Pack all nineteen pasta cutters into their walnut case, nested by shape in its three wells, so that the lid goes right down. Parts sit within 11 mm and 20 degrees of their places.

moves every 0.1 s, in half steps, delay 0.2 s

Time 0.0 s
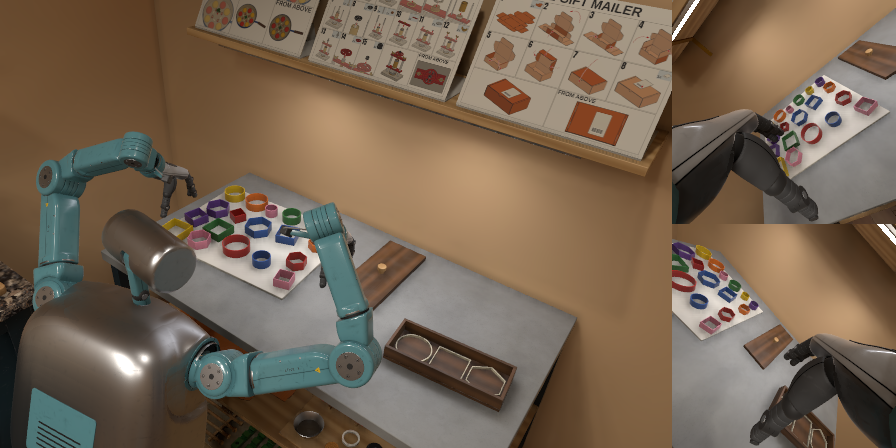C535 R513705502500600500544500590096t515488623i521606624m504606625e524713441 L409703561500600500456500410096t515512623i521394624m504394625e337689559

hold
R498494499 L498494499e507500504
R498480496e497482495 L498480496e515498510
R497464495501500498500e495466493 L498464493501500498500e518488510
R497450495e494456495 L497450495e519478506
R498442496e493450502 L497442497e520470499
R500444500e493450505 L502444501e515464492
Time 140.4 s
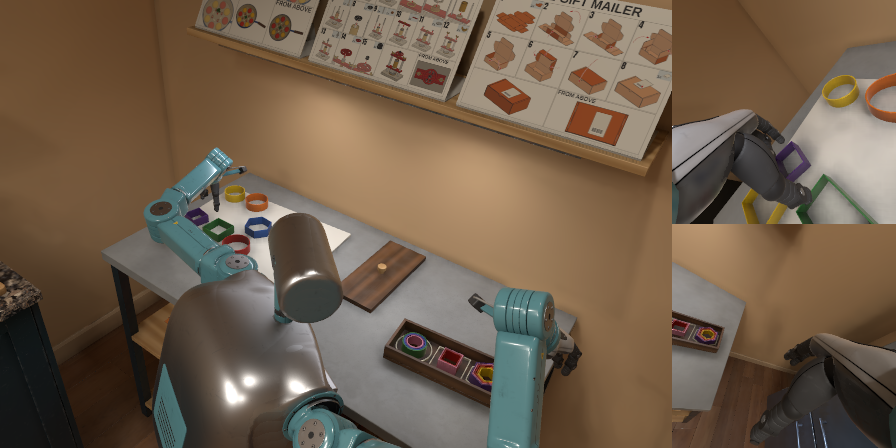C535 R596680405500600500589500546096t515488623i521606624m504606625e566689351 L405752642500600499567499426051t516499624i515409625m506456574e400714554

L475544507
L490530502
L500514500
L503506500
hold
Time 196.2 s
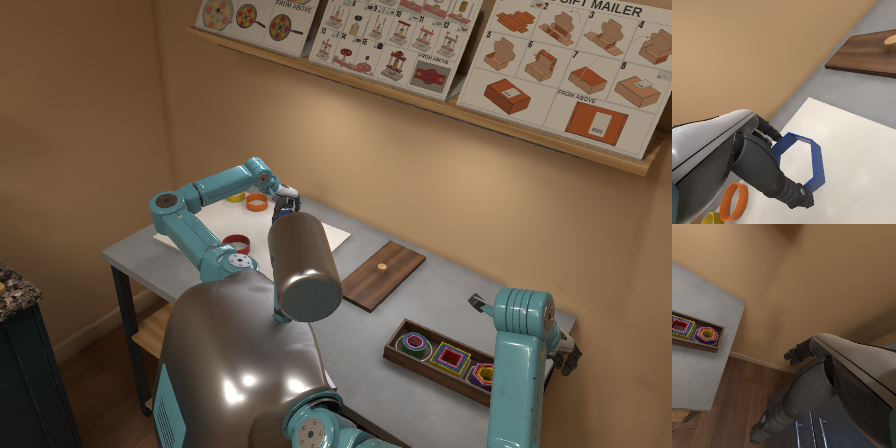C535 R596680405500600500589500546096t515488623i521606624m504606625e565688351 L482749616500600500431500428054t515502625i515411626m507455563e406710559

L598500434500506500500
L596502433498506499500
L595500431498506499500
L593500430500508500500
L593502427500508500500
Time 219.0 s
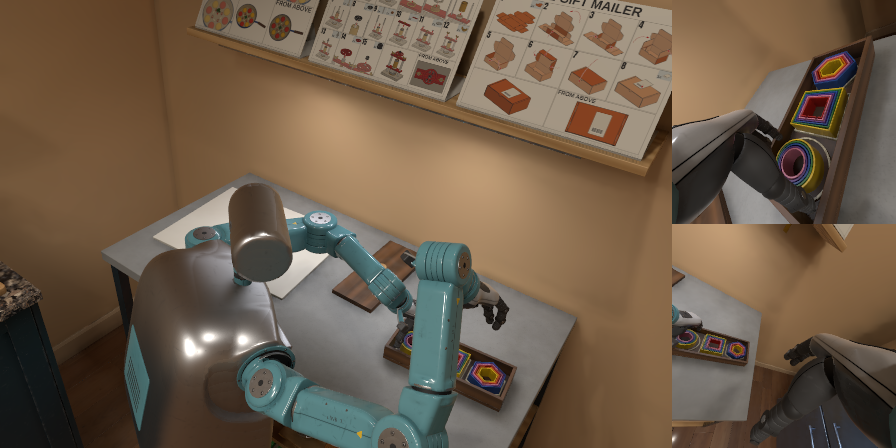C535 R572680431500600500589500545096t515488623i521606624m504606625e541689377 L569760507499600501411500455069t515511623i515397624m506457569e503713556

L458474596500498500500t500501500m500499502
L454492604e445496590
L453500605502498501500m500500501e436498588
L450500605502498501500e430500583
L449502604
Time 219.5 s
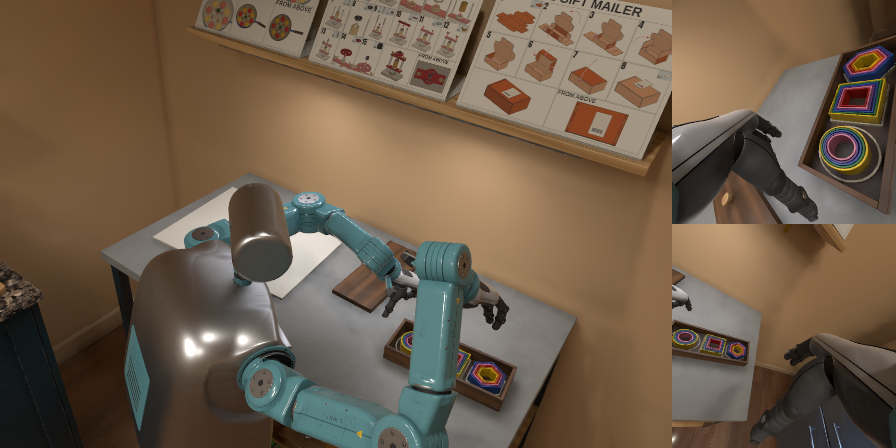C535 R572680431500600500589500545096t515488623i521606624m504606625e541688377 L560752528500600501411500455073t515513623i515394624m506456574e491711577

L449502604499498502500
L449500604499496502500
L447500603
L446500601500498500500e408504550
L446500601500498500500e402500545
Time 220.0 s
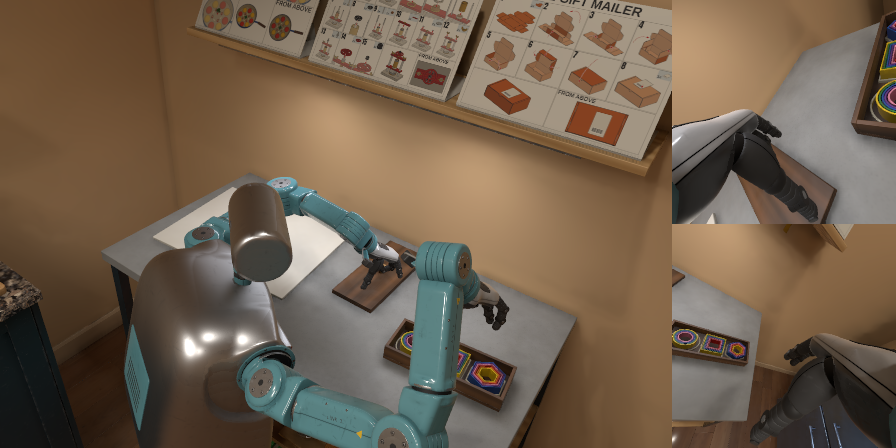C535 R572680431500600500589500545096t515488623i521606624m504606625e541688377 L546752555500600500412500453072t515513623i516394624m506457574e469713595

L443500602502496501500e402500536
L440498599e401504528
L438500598500498500500e401502519
L437500596499498502500
L434500596
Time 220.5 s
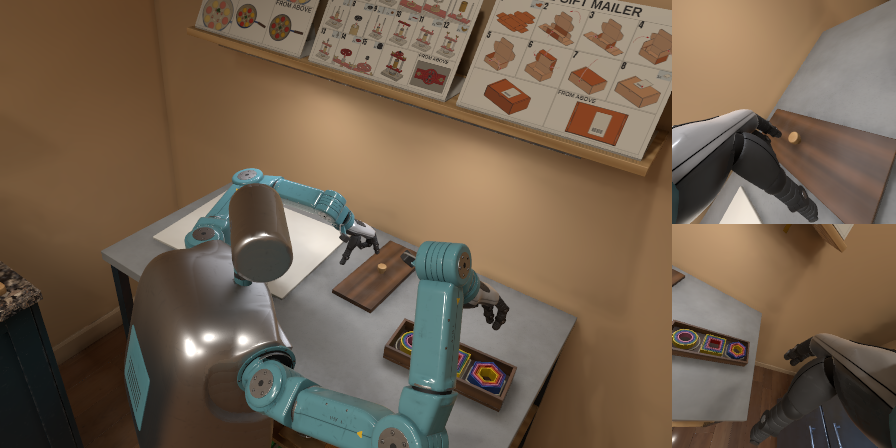C535 R572679431500600500589500545096t515488623i521606624m504606625e541688377 L531751581500600501413500451072t515513623i516394624m506457574e442714604

L433500595500496500500
L431502594
L431500591
L429500590500498500500
L427500590
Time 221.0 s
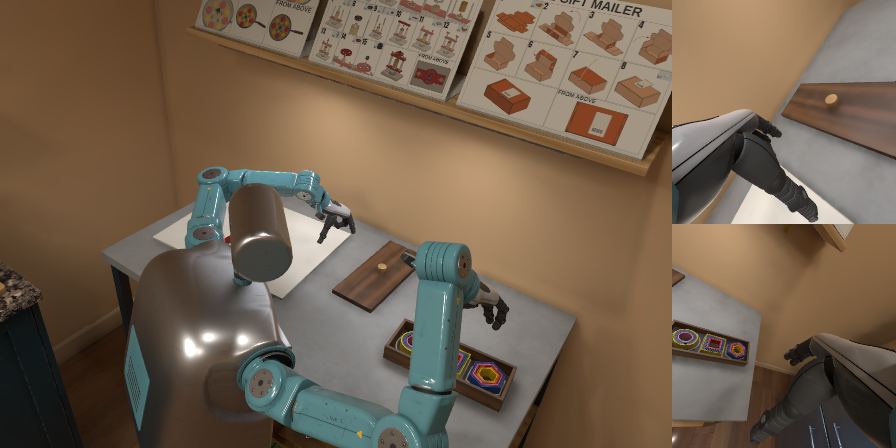C535 R572680431500600500589500545096t515488623i521606624m504606625e541688377 L513752606500600500414500449072t515513623i516394624m506457574e418715603

L424500587500496500500
L422500586
L421500585
L421500585500498500500
L419500583500496500500
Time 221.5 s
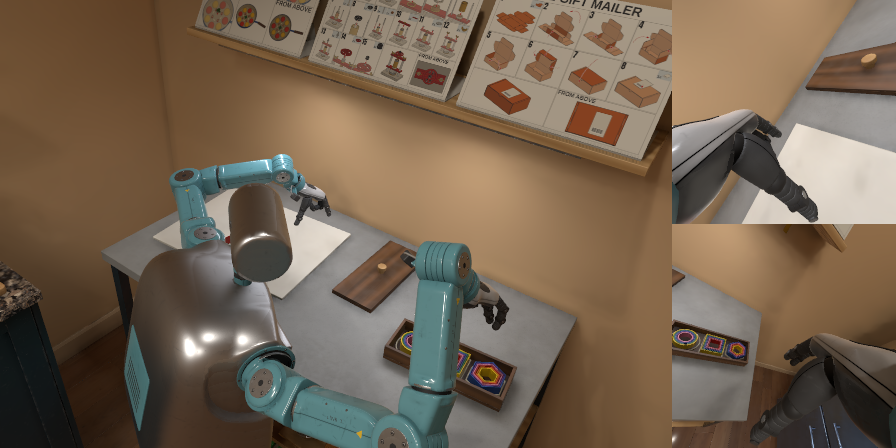C535 R572680431500600500589500545096t515488623i521606624m504606625e541688377 L493752629500600500415500447072t515513623i516394624m506457574e402715598

L418500582
L417500579e477502490
L416500578502498501500e485506492
L416500578
L413500578500496500500
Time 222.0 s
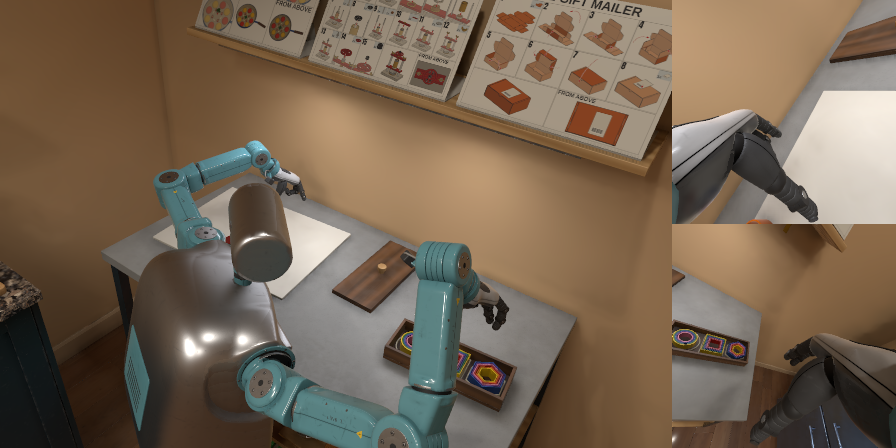C535 R572680431500600500589500545096t515488623i521606624m504606625e541689377 L472752650500600500416500446072t515513623i516394624m506457574e395715595

L414502576
L418508572
L437526557
L459544538
L479544518
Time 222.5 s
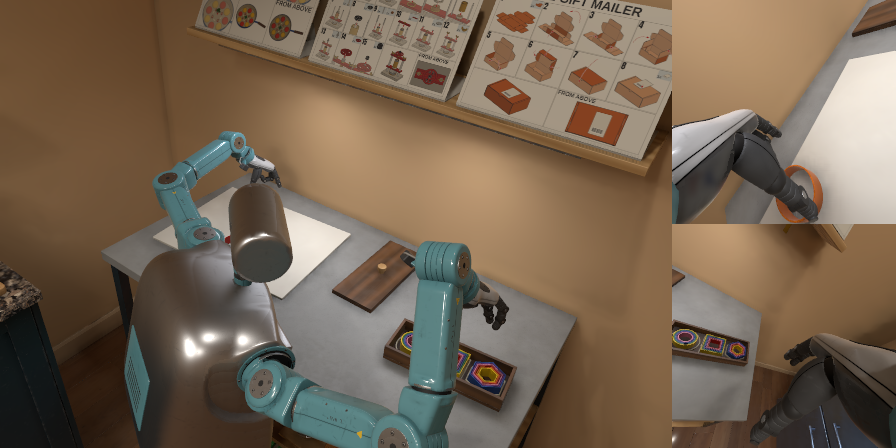C535 R572679431500600500589500545096t515488623i521606624m504606625e541689377 L450753669501600499417500444072t515513623i516394624m506457574e397715596

L492532506
L499516502
hold
hold
hold
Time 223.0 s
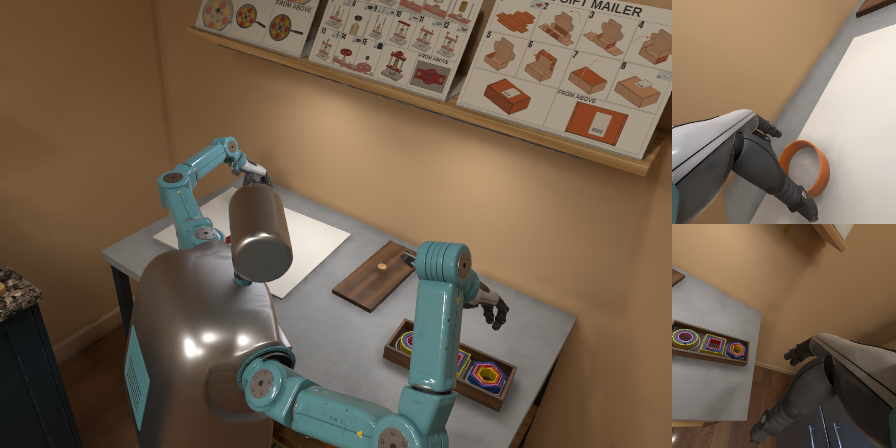C535 R572680431500600500589500545096t515488623i521606624m504606625e541689377 L446761673500600500417500444072t515513623i516394624m506457574e398715596

L500520500t500493502i499505502
L500536500t500487502i499511502
L500536500t501487501i500511501
L500524500t500489500i500510500
hold
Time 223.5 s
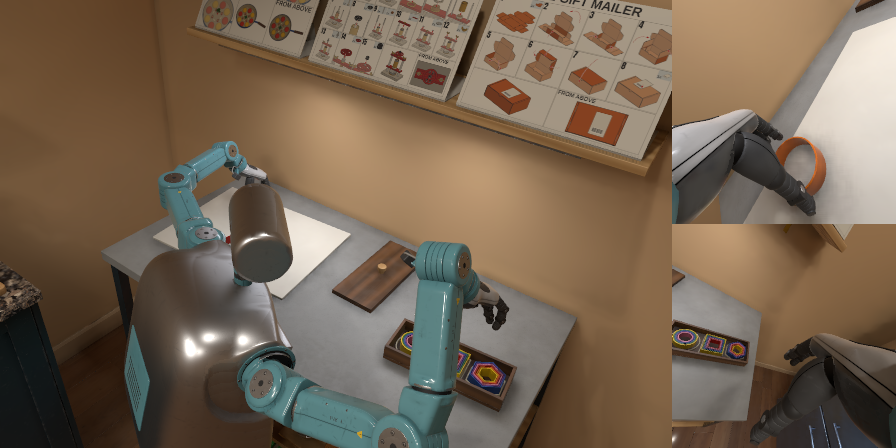C535 R572680431500600500589500545096t515488623i521606624m504606625e541689377 L446766673500600500417500444058t515503625i515405627m506457574e397716596

Lt500503500i500496500
Lt500503500i500501502m500500498
Lt500497501i500505502m500500497
Lt501488500i501513500m500500497
Lt500505499i500494499m500500502
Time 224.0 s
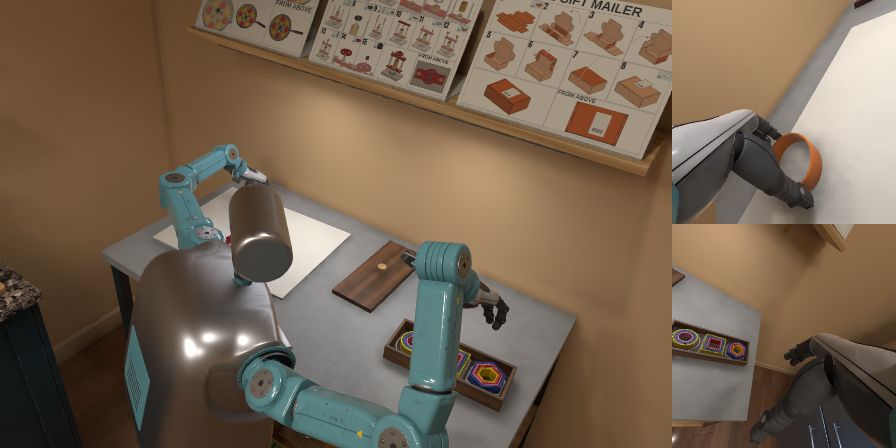C535 R572680431500600500589500545096t515488623i521606624m504606625e541689377 L446768673500600500417500444056t515502626i515406627m506457573e398716596

Lt500504500i500496500m500500502
L500500500t500499501i500501501m500500499
Lt500490501i500511501m500500497
Li500510501m500500497
Li500506500m500500497
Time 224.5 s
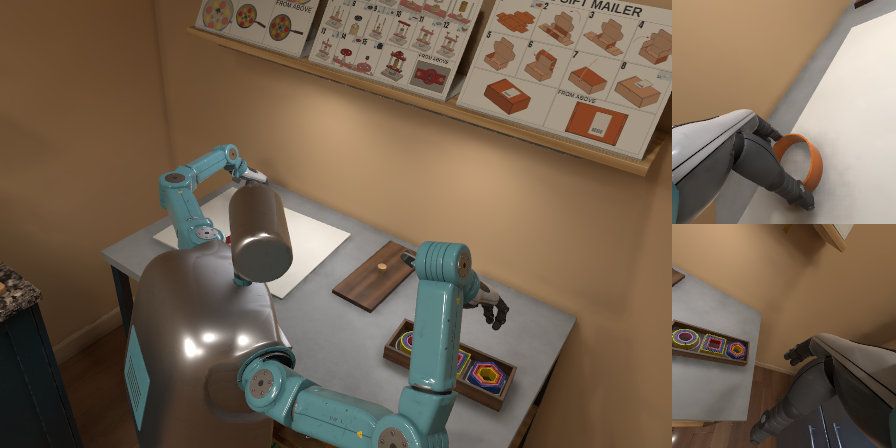C535 R572680431500600500589500545096t515488623i521606624m504606625e541689377 L446768673500600500417500444056t515503626i515407627m506457572e398716596

Lt500490501i500504500m500500497
Li501503499m500500497
Lm500500497
hold
Li500505500m500500497
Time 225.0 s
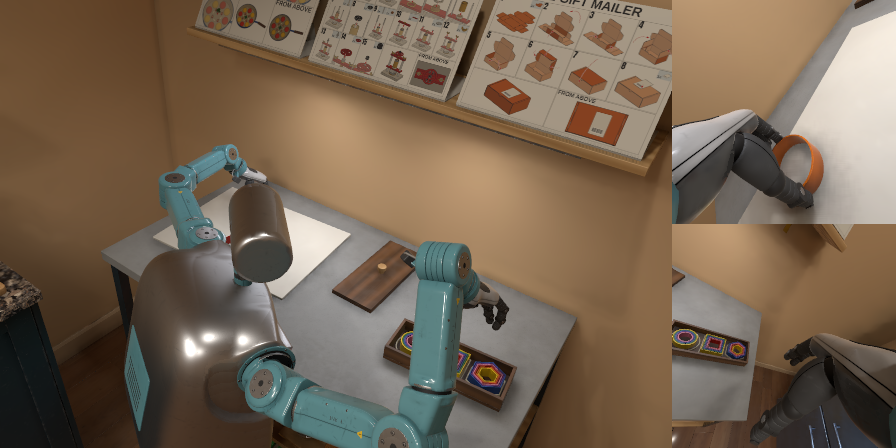C535 R572680431500600500589500545096t515488623i521606624m504606625e541689377 L446768673500600500417500444052t515500626i515409627m506457567e397716596

Lt501494500i500508500m500500497
L500498500i500508501
L500490500t501494500m500499498
L500476500t500492500i500508500
L500454500
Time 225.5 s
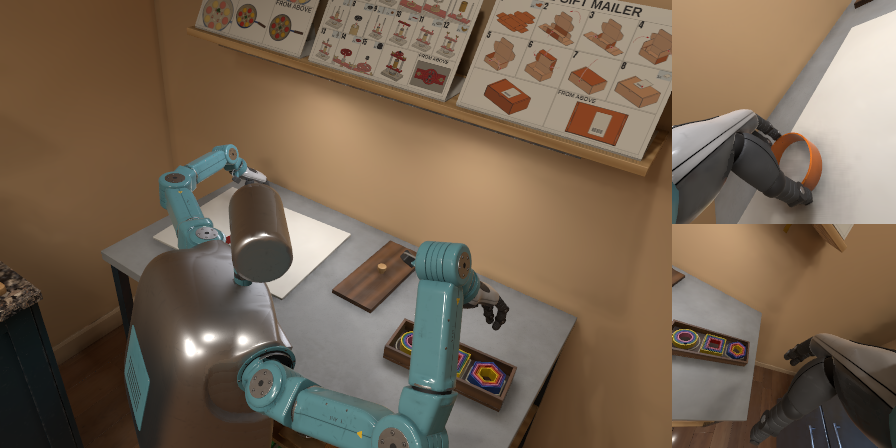C535 R572680431500600500589500545096t515488623i521606624m504606625e541689377 L446767673500600500417500444052t515499625i515408626m506456564e397716596

L503436497
L516426479t500490500i500509500m500499500
L533428457
L548452433502504501500e469502484
L561482415e469506484
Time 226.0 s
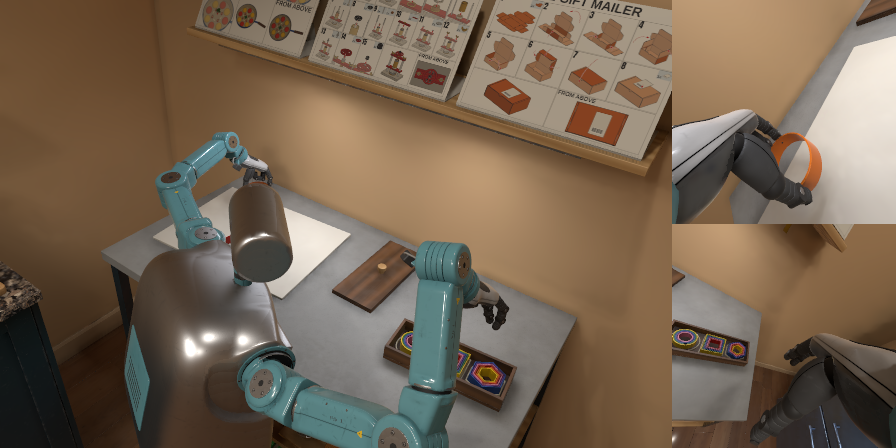C535 R572680431500600500589500545096t515488623i521606624m504606625e541689377 L449751669500600500417500444052t515499625i515409625m506455563e395714595

L566498409499506502500t501490501i501510501
L568502408497508500500
L569502406498508499500
L569502406498508499500
L568500408498508499500
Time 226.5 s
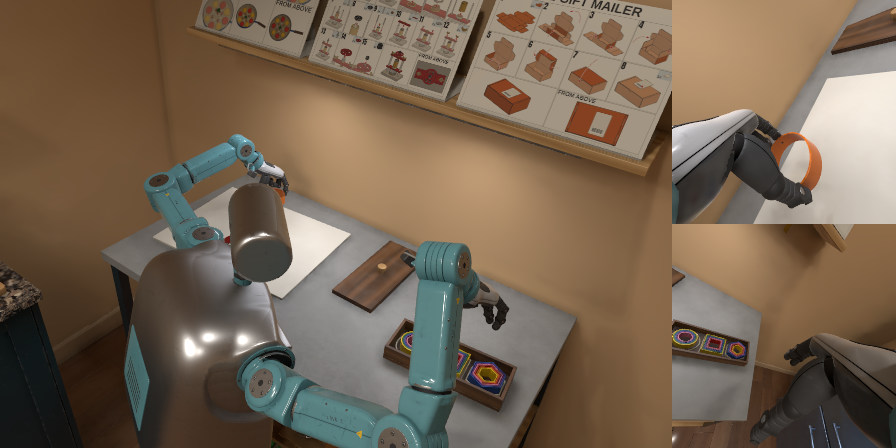C535 R572680431500600500589501545096t515488623i521606624m504606625e541688377 L466749646499600501414500449052t516499625i516409626m506455563e390715592

L568502408497508500500
L568502408499506502500
L568500408500506500500
L568500408500508500500
L568500408498508499500
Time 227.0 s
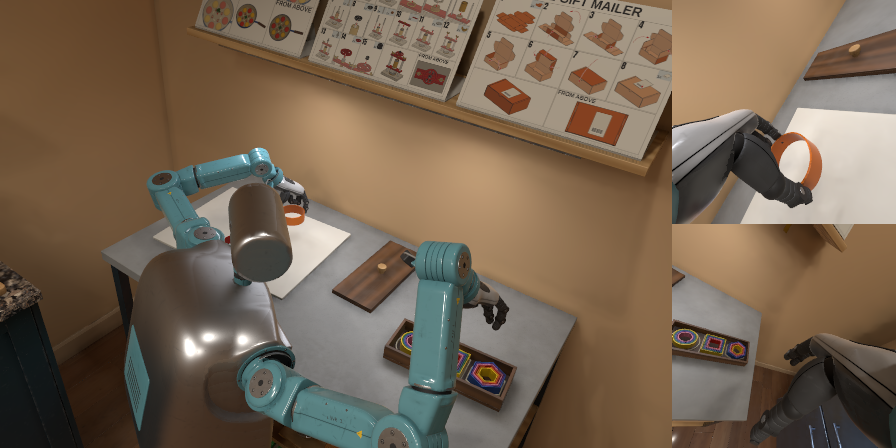C535 R572680431500600500589500545096t515488623i521606624m504606625e541688377 L484749622499600501411499454052t516499625i516409626m506455563e394714594

L568502408498508499500
L568502408500506500500
L568500408500506500500
L568500408499508502500e585498527
L568500408497508500500
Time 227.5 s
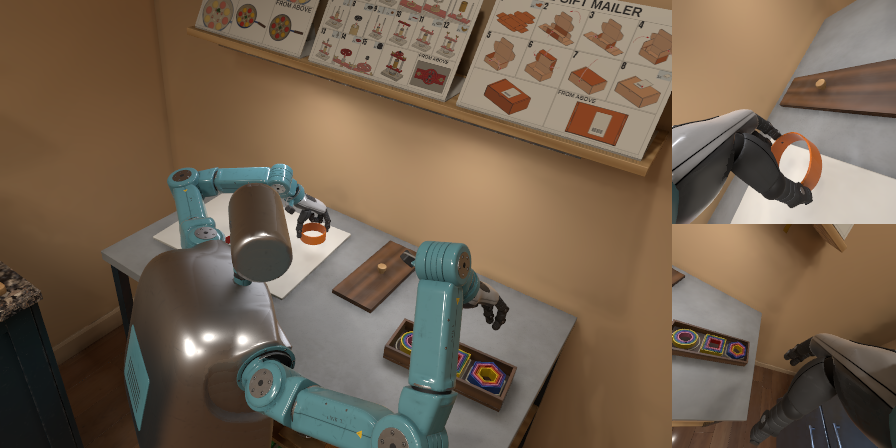C535 R572680431500600500589500545096t515488623i521606624m504606625e541688377 L502750598499600501409499459052t516499625i516409626m506455563e409715601

L568500408500508500500
L568502408500508500500
L568500408500508500500
L568500408498506499500e611492491
L568502408498506499500e612488481
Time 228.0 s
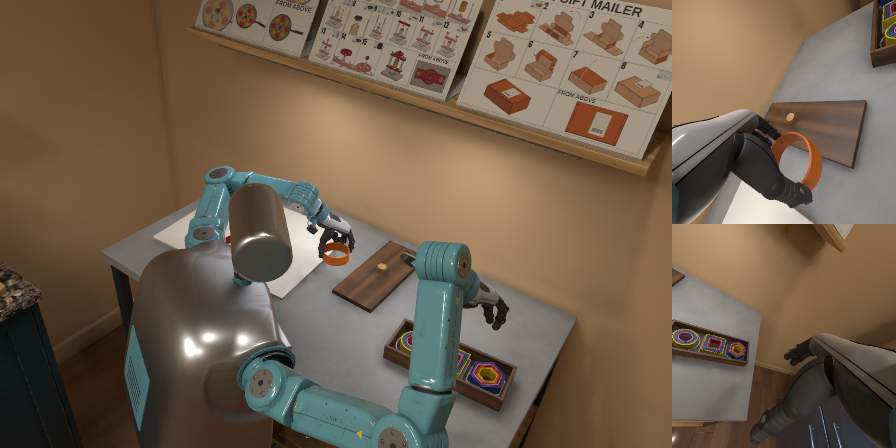C535 R572680431500600500589500545096t515488623i521606624m504606625e541688377 L520750574498600500406499466052t516499625i516409626m506455563e436714604

L568500408501506498500
L568500408500508500500
L568500408500508500500
L568502408500508500500
L568502408500506500500e595492440
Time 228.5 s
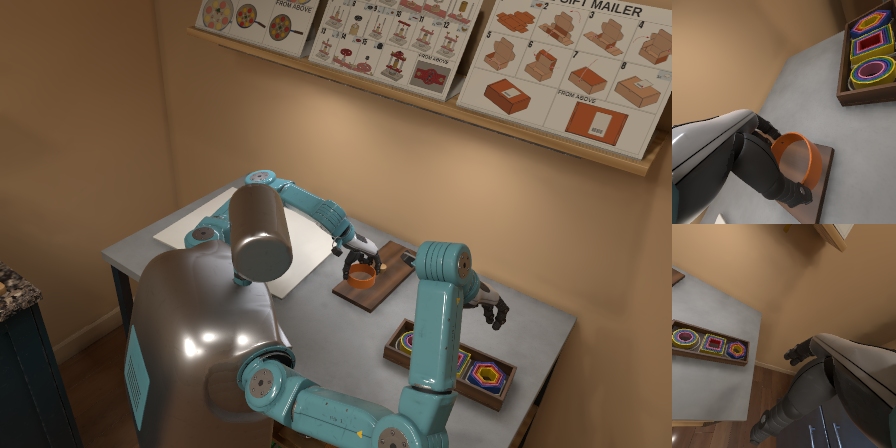C535 R572680431500600500589500545096t515488623i521606624m504606625e541688377 L537750550498600500404498472052t516499625i516409626m506455563e466712597

L568500408498506499500e588490433
L566500409500508497500e580494430
L566502409501508498500e576496423
L568502408500506500500e570496417
L566502409498504499500e562496414
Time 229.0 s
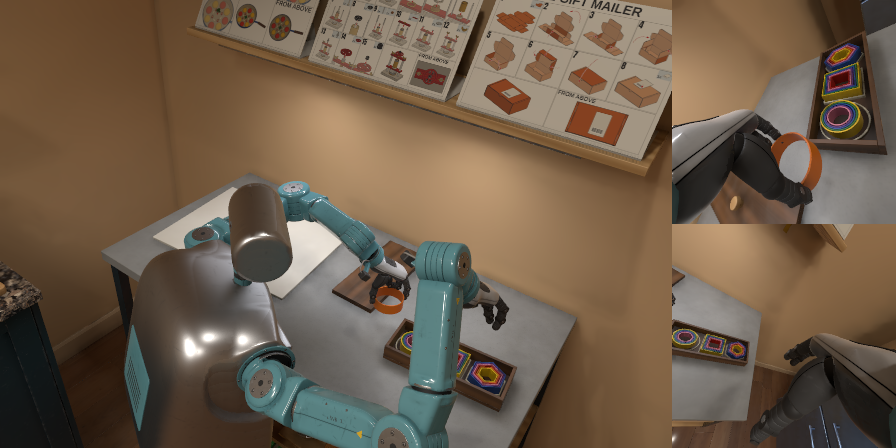C535 R572680431500600500589500545096t515488623i521606624m504606625e541689377 L555750526498600501403498477052t516499625i516409626m506455563e489711579

L556512421500504497500
L544524440
L528532466
L512530484
L503522497
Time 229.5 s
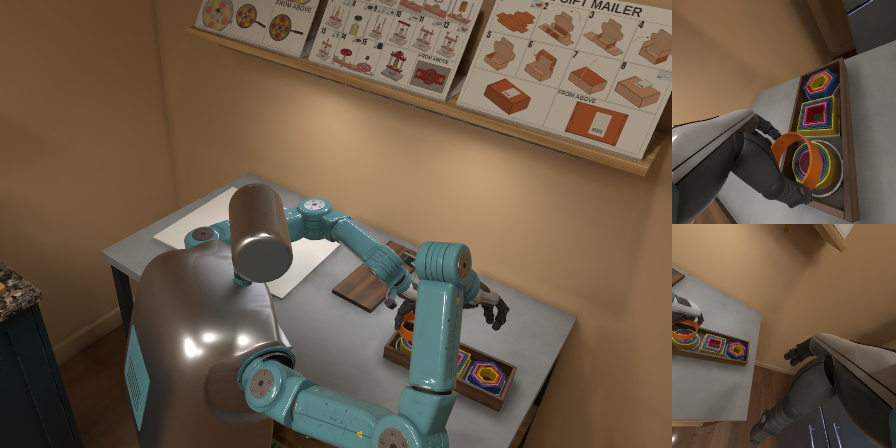C535 R572680431500600500589500545096t515488623i521606624m504606625e541689377 L568755508498600501402498480052t516499625i516409626m506455563e501712561

L500512500
L500506500
L500502500
hold
hold
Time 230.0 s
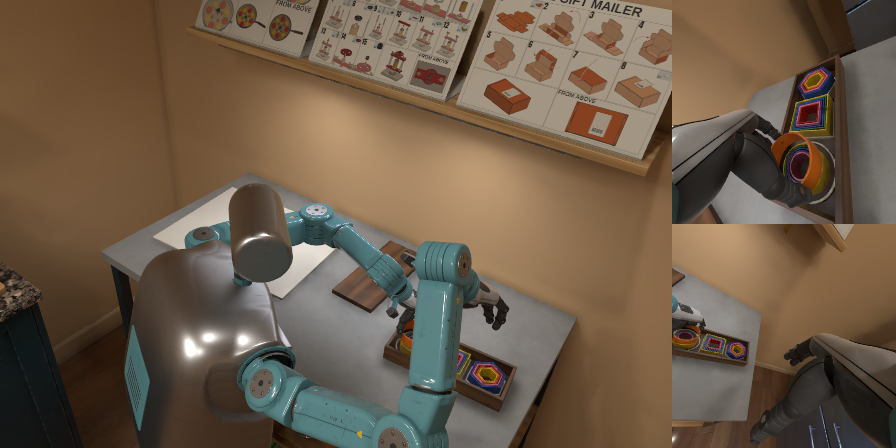C535 R572680431500600500589500545096t515488623i521606624m504606625e541689377 L569758507499600501402499480052t516499625i516409626m506455563e501714561

L500504500
L500508500
L502514501503500500500
L502516501
L500520500
L498524499
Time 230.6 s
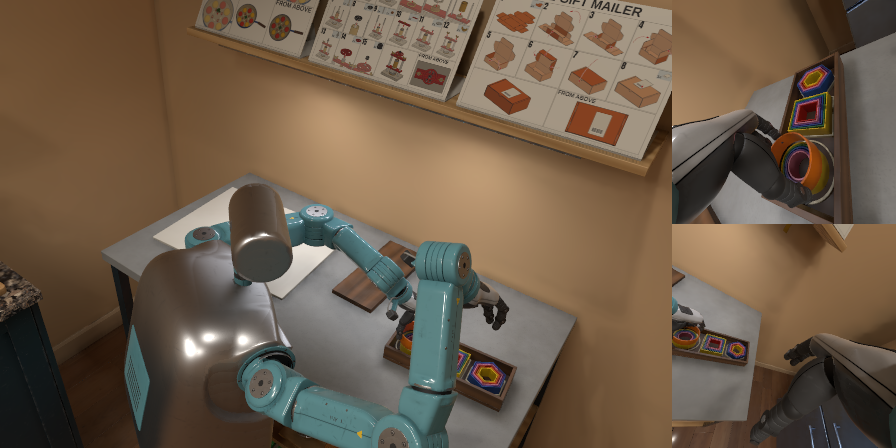C535 R572680431500600500589500545096t515488623i521606624m504606625e541689377 L569760507499600502402499480052t516499625i516409626m506455563e501716560

L498528499
L500530500
L501522498
L500516500
hold
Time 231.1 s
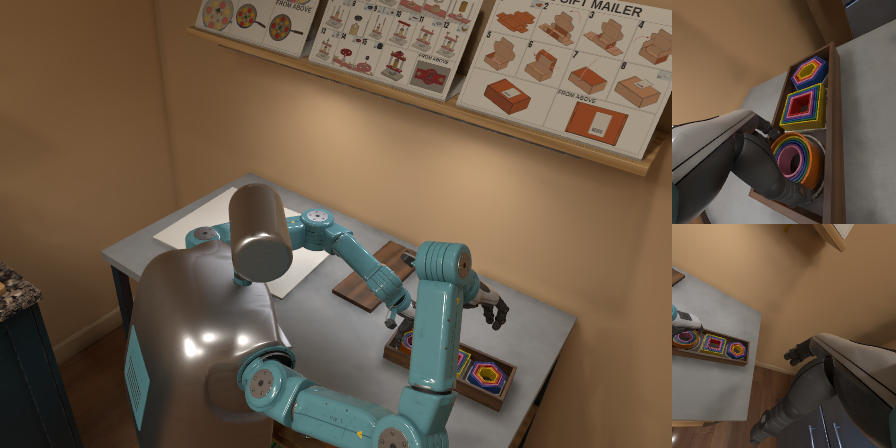C535 R572680431500600500589500545096t515488623i521606624m504606625e541689377 L569767507499600502402499480052t516499625i516409626m506455563e501719560

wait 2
Lt500495500i500505500
L500500500500498500500t500499500i499500500
Lt500501500i500499500
L500500500500500500500t500502500i500498500
Lt500502500i500498500
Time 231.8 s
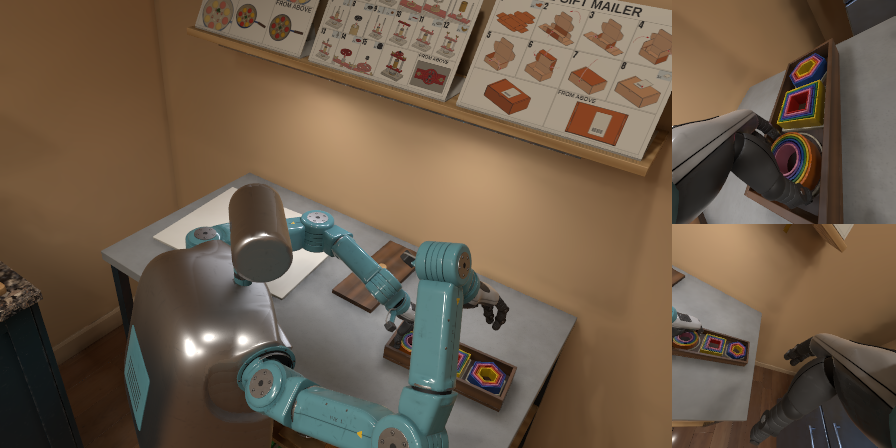C535 R572680431500600500589500545096t515488623i521606624m504606625e541689377 L569768507499600502402499479054t516500625i515407626m506455563e501720560

L500496500t500503500i500497500e500490500
L500488500t500508499i500492499m500501504
L500476500t500510499i500490499m500502507
L500456500i500491499m500502507
L498438506500502500500m500501507
L478436526502504501500t499503499m500500505
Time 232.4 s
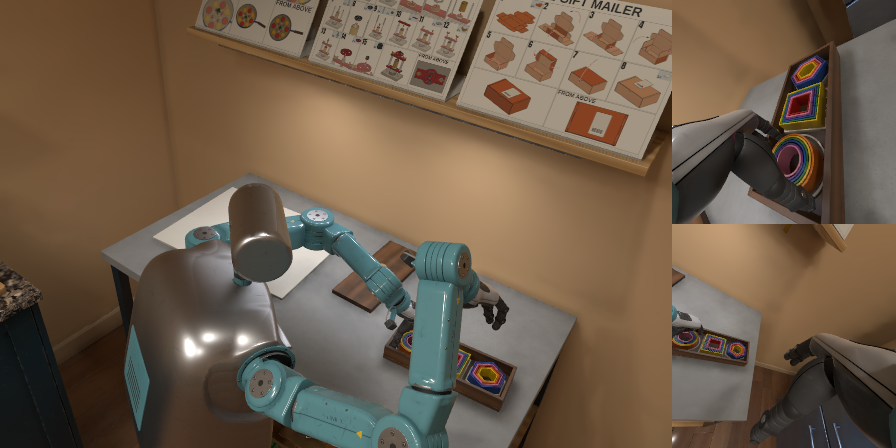C535 R572680431500600500589500545096t515488623i521606624m504606625e541688377 L569764507499600502402499479067t516509624i515397624m506456568e501717560

L457444552500508500500
L440466572500512500500e447484584
L430488583500516500500e431494597
L425500586500518500500e420506597
L424502587499518502500e410508591
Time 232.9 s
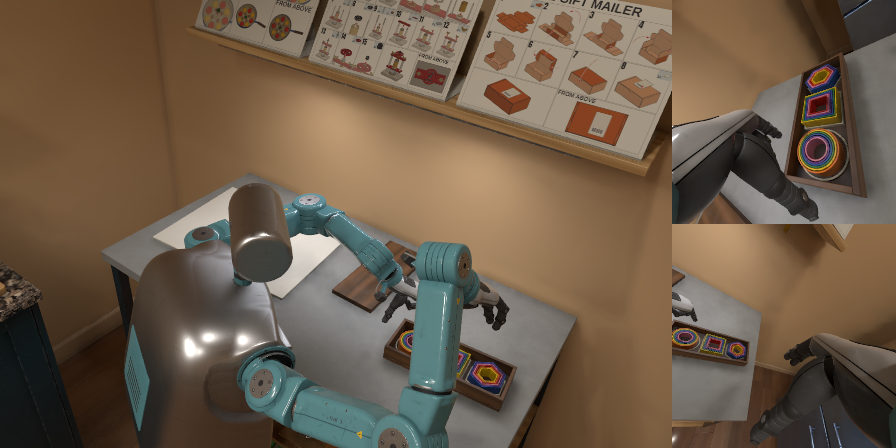C535 R572679431500600500589500545096t515488623i521606624m504606625e541688377 L559751518500600502401500486072t515513623i515396624m506457574e491711577

L422502586500520503500
L420500582499520502500
L420502582499520502500
L420502582499518502500
L417500579500518503500
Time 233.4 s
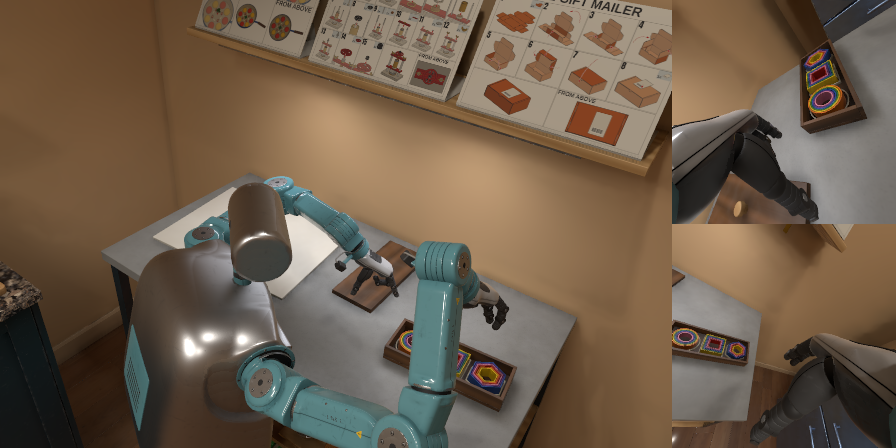C535 R572680431500600500589500545096t515488623i521606624m504606625e541688377 L539751540501600502400500503072t515513623i515396624m506457574e464714597

L417500576500520503500
L416502575499520502500
L414502574499520502500
L411500571499518502500
L411500568499518502500
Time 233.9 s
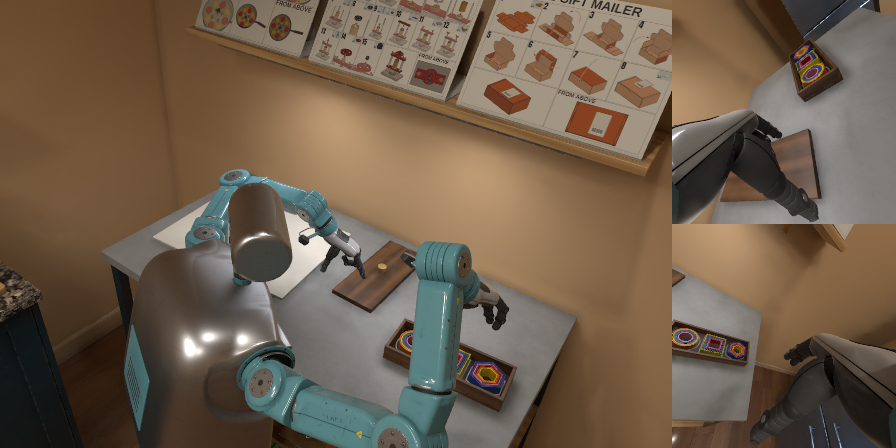C535 R572680431500600500589500545096t515488623i521606624m504606625e541688377 L517752560500600501402500521072t515513623i515396624m506457574e430716605

L408500566500520500500
L406500564502520501500
L405500563500520503500
L405500560499520502500e411496456
L403502559499520502500e420504454
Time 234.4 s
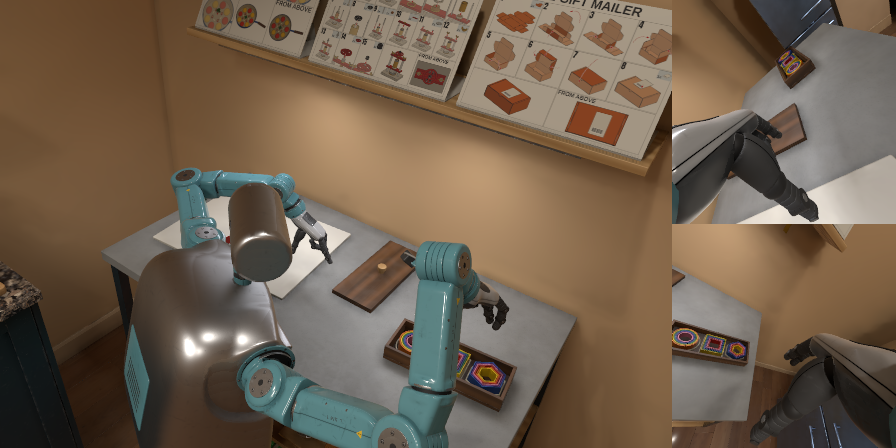C535 R572680431500600500589500545096t515488623i521606624m504606625e541688377 L493751578501600501407500537072t515513623i515396624m506457574e399714597

L403500556499520502500
L402500555500520503500
L400502553500520503500
L399502552500520503500
L399502552500518503500
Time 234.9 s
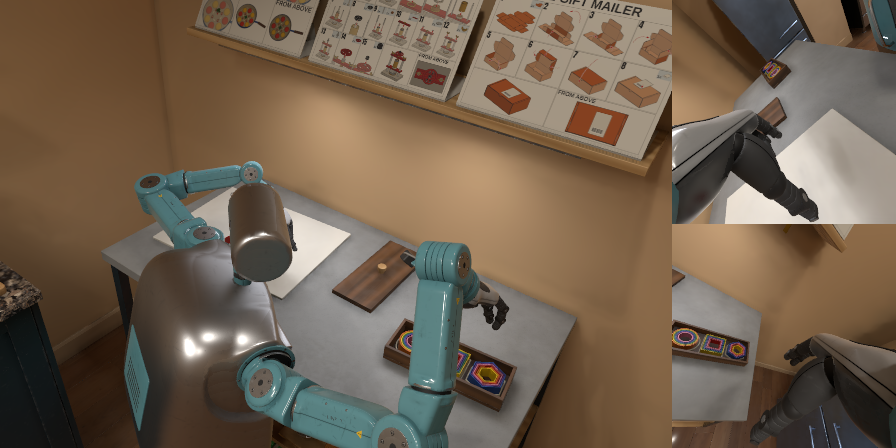C535 R572680431500600500589500545096t515488623i521606624m504606625e541688377 L468751592501600500415501553072t515513623i515396624m506457574e381714585

L400504550500516503500
L402510547500514503500
L426528536500510503500e483510480
L452544524
L478544513
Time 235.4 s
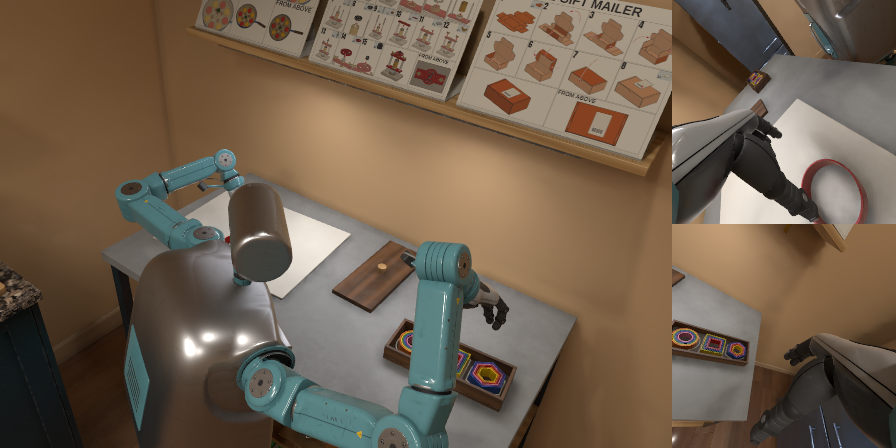C535 R572680431500600500589500545096t515488623i521606624m504606625e541689377 L442753604501600500423501564072t515513623i515396624m506457574e373715576

L490532505
L497516500
L500506500
hold
hold
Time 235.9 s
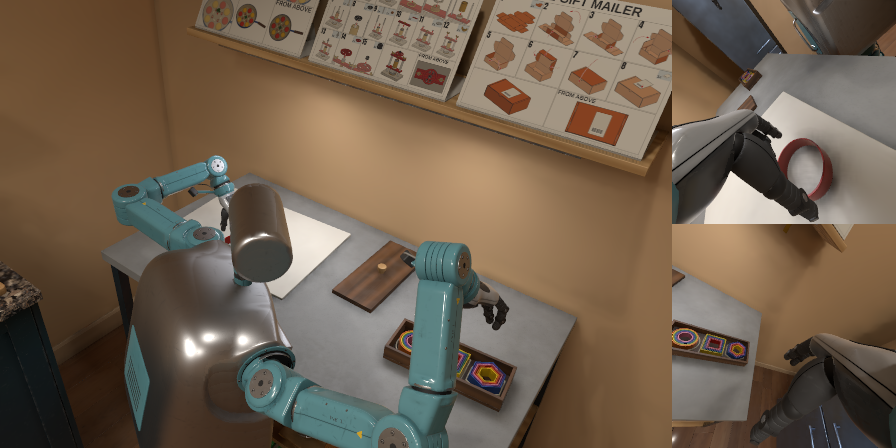C535 R572680431500600500589500545096t515488623i521606624m504606625e541689377 L437761607500600500424500565072t515513623i515396624m506457574e372716575

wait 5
L500504500t500497501i500501500
L500520500500502500500t500488502i500507501
L500534500t500484502i500512501
L500532500t500495501i500502500
L500522500t500496501i500502500m500500499
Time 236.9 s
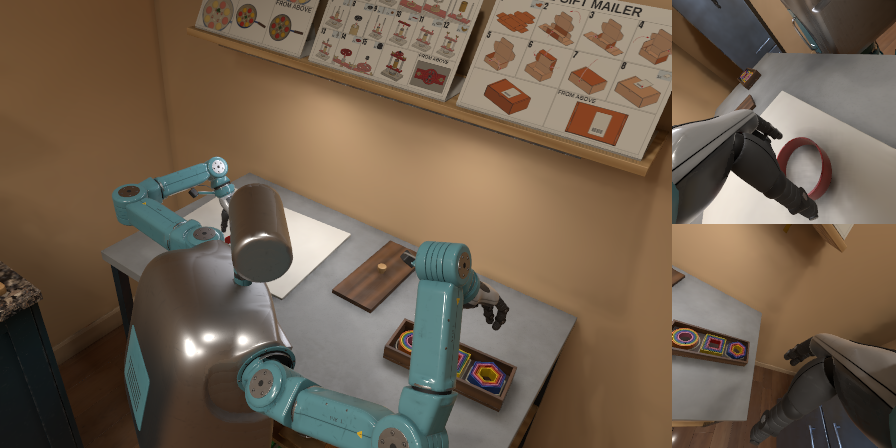C535 R572680431500600500589500545096t515488623i521606624m504606625e541689377 L438764607500600500425500566062t515506624i515403626m506457574e373716576

L500514500t500492502i500506502m500500497
Lt500490502i500508502
Lt500490501i500510502m500500497
Lm500500497
Lm500500497
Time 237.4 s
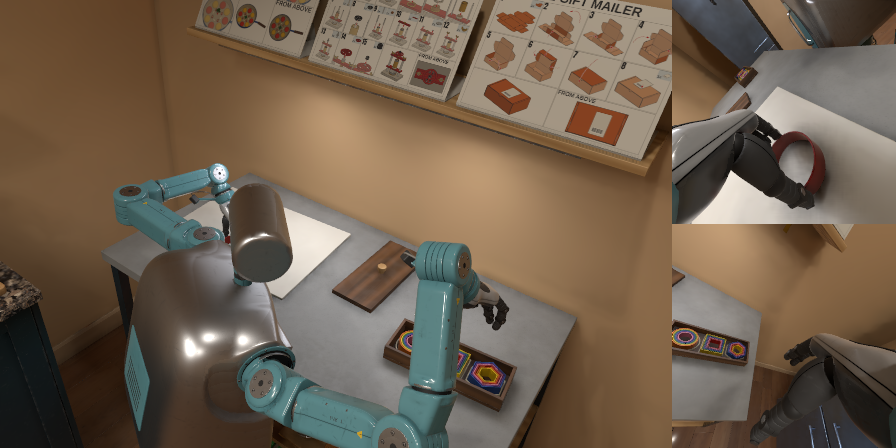C535 R572680431500600500589500545096t515488623i521606624m504606625e541689377 L438767607500600500425500566058t515503625i515403626m506457571e373716576

Lm500500497
Lm500500497
L499496502
L499486502m500500497
L500466500
L500442500
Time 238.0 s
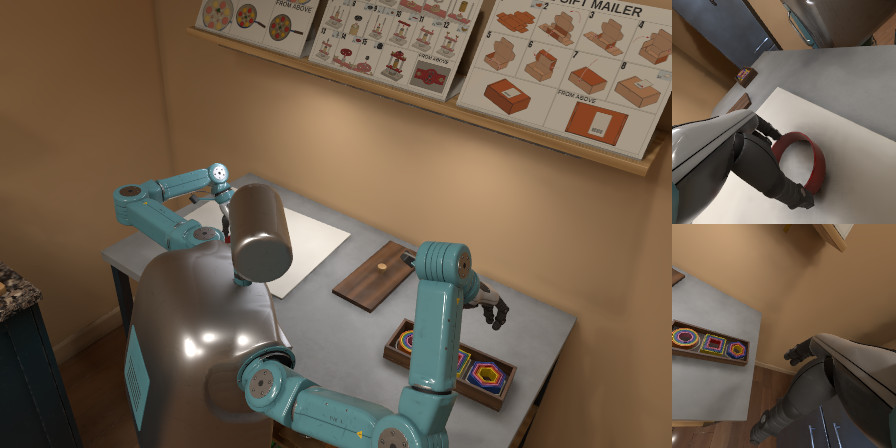C535 R572680431500600500589500545096t515488623i521606624m504606625e541689377 L438766607500600500425500566058t515503625i515404626m506456566e372716576

L512426492m500499498
L532420475500504500500
L557436457500508500500e520498523
L577468443500510500500e526504531
L589494432500512500500
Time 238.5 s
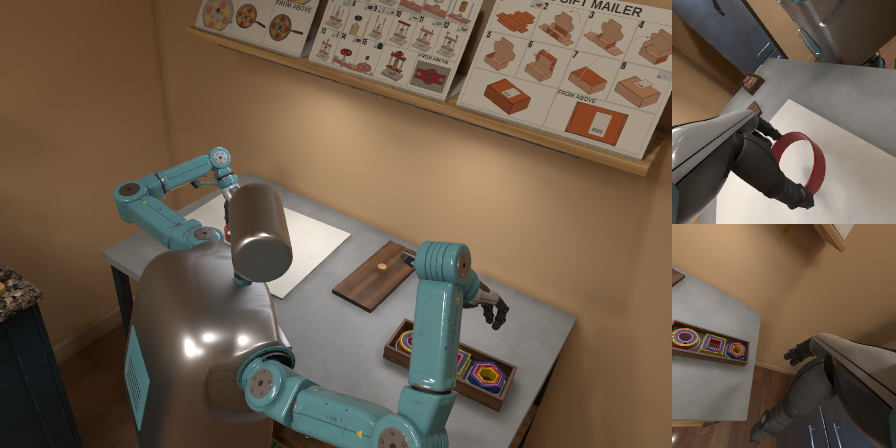C535 R572680431500600500589500545096t515488623i521606624m504606625e541689377 L444749602500600501426499568058t515503625i515404626m506455563e375714578

L592502429498514499500
L593502427498514499500
L595502429498514499500
L595502429498514499500
L595502429498514499500
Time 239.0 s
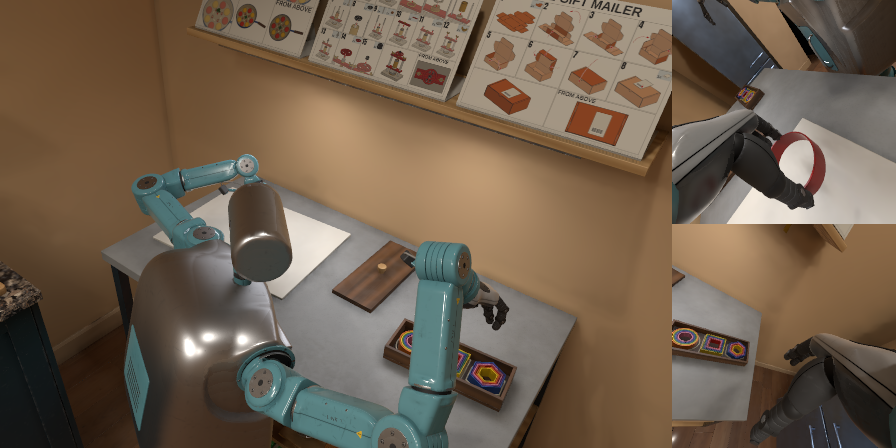C535 R572680431500600500589501545096t515488623i521606624m504606625e541688377 L468748584499600501435499576058t515503625i515404626m506455563e387714590

L595502429498514499500
L593502427498514499500
L592500429500514497500
L593500430501514498500
L593502430500514500500e626496517
